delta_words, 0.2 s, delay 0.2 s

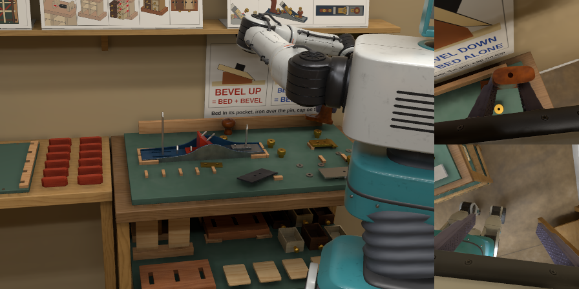R 683 380 1105, 0 100 0, 96 0 -27, 128. L 370 585 1564, -1 88 48, 100 0 1, 39. Base. Camera 682, 2 42 91, 100 -4 0

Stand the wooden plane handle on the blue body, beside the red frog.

R right 0 L left 47 up 14 near 50 tipnear 2 cw 24 close 10 B500500500
